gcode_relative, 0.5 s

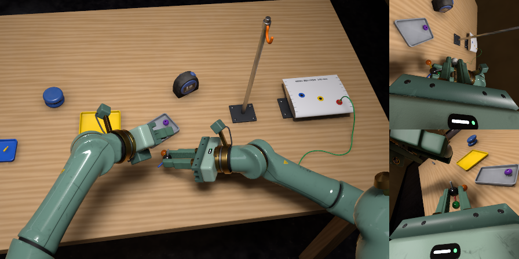R 515 278 71, 23 92 -33, 91 -33 -27, 21. L 541 290 146, 52 -69 -51, -15 -66 74, 16. Camera 18 312 962, 54 -9 -83, -8 -99 6

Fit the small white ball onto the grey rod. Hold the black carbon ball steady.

T1 G91 G1 X0.0 Y0.1 Z0.0 A0.0 B0.0 C0.0 S0.0
T2 G91 G1 X-12.4 Y-5.2 Z-11.8 A4.9 B-20.3 C-4.2 S0.3
